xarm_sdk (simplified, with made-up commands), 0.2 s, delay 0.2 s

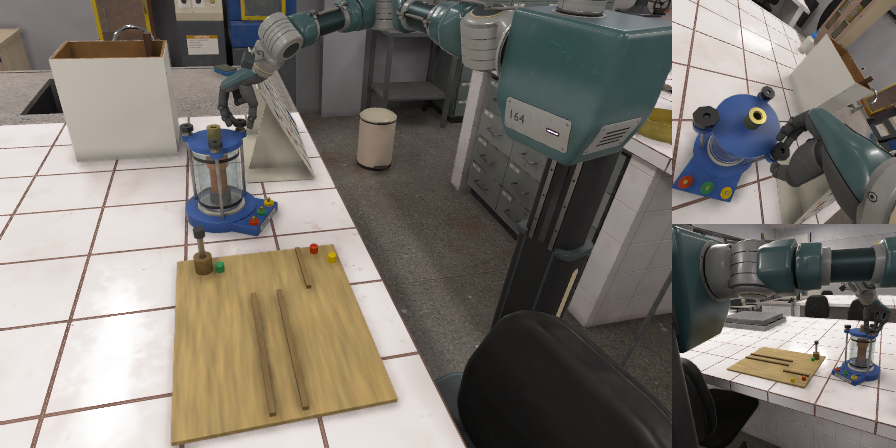R 447 -509 225, -1 0 -100, 62 -78 0, 33, tips 14 21 124, 24 70 126, 6 68 126, -10 42 57, -22 41 51. Base. Camera 785 510 644, -43 -72 -55, -87 49 4
arm.set_servo_cartesian([447.4, -508.6, 225.0, -179.8, 0.2, 38.4])
arm.set_gripper_position(288)
arm.move_thumb(14.4, 21.2, 124.3)
arm.move_index(24.1, 69.7, 126.0)
arm.move_middle(6.3, 67.9, 125.8)
arm.move_ring(-10.5, 42.4, 56.7)
arm.move_little(-22.1, 41.1, 51.3)
base.move(0.0, 0.0, 0.0)

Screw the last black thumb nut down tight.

arm.set_servo_cartesian([447.2, -509.1, 225.1, -179.8, 0.2, 38.3])
arm.set_gripper_position(363)
arm.move_thumb(15.4, 18.7, 124.3)
arm.move_index(24.1, 74.5, 125.0)
arm.move_middle(6.3, 75.2, 124.6)
arm.move_ring(-9.8, 39.3, 63.6)
arm.move_little(-21.1, 39.7, 55.8)
base.move(-0.1, 0.0, 0.0)
